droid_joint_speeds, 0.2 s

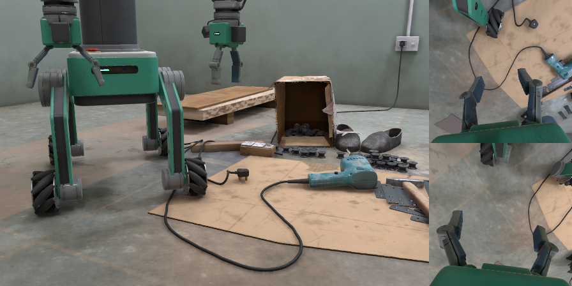R joints 51 -4 36 42 92 29 -115, 385 -112 334, 0 0 -100, 0 100 0, 116. L joints 61 -8 -7 66 -25 6 67, 322 257 334, 0 0 -100, -52 85 0, 65. Torso joints 242. Base. Camera 1261 -62 418, -93 28 -24, 29 96 0

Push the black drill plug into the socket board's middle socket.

[0.00, 0.00, 0.00, 0.00, 0.00, 0.00, 0.00, 0.00, -0.14, 0.19, -0.02, 0.33, 0.48, 0.50, 0.27, 0.44, 0.000, 0.000, 0.000, 0.00]
